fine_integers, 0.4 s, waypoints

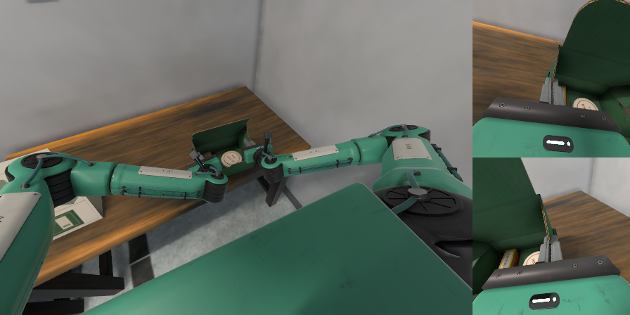R 565 -282 910, 95 -4 -31, -5 -100 -3, 2. L 560 -61 926, 93 4 -35, 6 -100 4, 2. Base. Head -24 52. Camera 123 -33 1446, 56 -25 -79, -41 -91 0
56522,-28167,90993,25347,-939,18502,244,56045,-6131,92556,-25798,-1162,-17833,205,0,0,0,-4170,9067

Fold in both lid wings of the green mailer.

56504,-28299,90785,25415,-1077,18376,0,56083,-6089,92451,-25784,-1204,-17690,1604,8,-7,4,-4149,9062
